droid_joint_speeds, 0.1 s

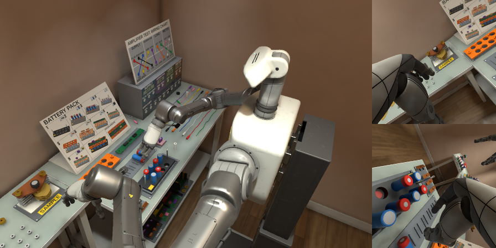R joints 41 42 -56 124 59 -56 -36, 532 -11 102, 40 16 -90, -27 96 5, 19, tips 15 26 134, 16 76 135, 7 47 80, -11 44 71. L joints -15 97 6 144 53 -58 64, 464 401 247, 0 0 -100, -100 0 0, 104, tips 9 10 133, 25 -112 135, 7 -113 135, -11 -113 131. Torso joints 753. Base. Camera -19 739 1013, 33 -71 -62, -89 -46 5

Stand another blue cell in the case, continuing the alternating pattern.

[0.31, -0.12, 0.10, -0.56, 0.73, -0.27, 0.09, 0.82, 0.000, 0.000, 0.000, 0.000, 0.000, 0.000, 0.000, 0.000, 0.000, 0.000, 0.000, 0.000, 0.00, 0.00, -0.01, 0.00, -0.01, 0.00, 0.01, 0.00, 0.000, 0.000, 0.000, 0.000, 0.000, 0.000, 0.000, 0.000, 0.000, 0.000, 0.000, 0.000, 0.003, 0.000, 0.000, 0.00]
